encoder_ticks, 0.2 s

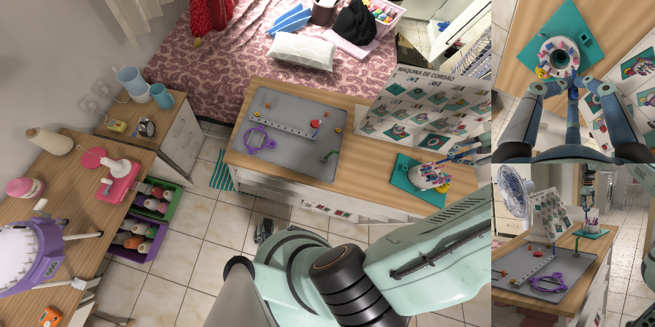R joints 44 50 56 7 71 -52, 453 -448 160, -2 4 -100, 100 9 -2, 3, tips 0 -9 146, 9 5 146, -8 5 147. Torso joints 280. Base. Camera 26 224 704, 35 10 -93, 26 -96 0
2554,2620,2687,2124,2854,1457,3,0,-9,146,9,5,146,-8,5,147,280,0,0,2048

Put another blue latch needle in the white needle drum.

2553,2638,2696,2123,2823,1455,0,0,-7,145,3,2,143,-2,3,144,280,0,0,2048
